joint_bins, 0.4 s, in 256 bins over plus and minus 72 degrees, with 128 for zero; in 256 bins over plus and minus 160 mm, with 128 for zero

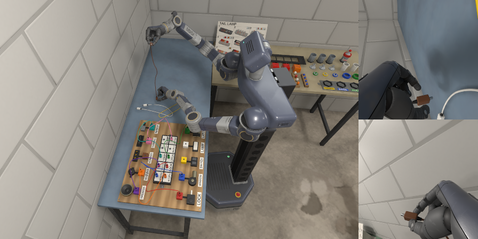R joints 70 85 -44 77 127 -61 24, 533 -307 562, 21 93 -29, 93 -10 35, 3, tips 16 33 124, 16 57 126, 7 45 63, -10 43 56, -22 42 51. L joints -35 69 -87 35 35 -23 -14, 523 -353 73, 74 -11 -67, 15 99 0, 18, tips 15 -24 124, 15 -70 125, 6 -43 74, -10 -41 66, -21 -39 60. Torso joints 647. Base. Camera 477 805 1289, -5 -61 -79, -100 9 0

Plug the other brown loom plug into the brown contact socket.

128 128 128 128 128 128 128 1 128 128 128 128 128 128 128 128 128 128 128 128 128 128 128 124 129 128 117 142 134 115 48 128 128 128 128 128 128 128 128 128 128 128 128 128 128 128 128 128 128 128
